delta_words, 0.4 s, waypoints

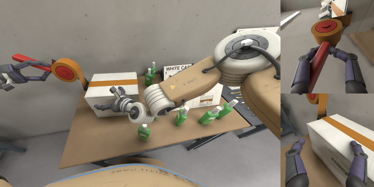R -155 359 299, -68 39 62, 65 -7 76, 126, tips 0 -71 146, 0 74 145. L -443 259 386, 86 10 50, -14 99 3, 14, tips 0 10 142, 0 -20 149. Base. Head 4 48. Camera 565, 0 74 67, 100 0 0

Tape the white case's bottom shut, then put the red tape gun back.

R left 1 down 10 near 2 tipnear 4 tipleft 2 close 12t500499500i500484505 L right 6 down 6 tipright 1 close 14t500477489i500551462 B500500500
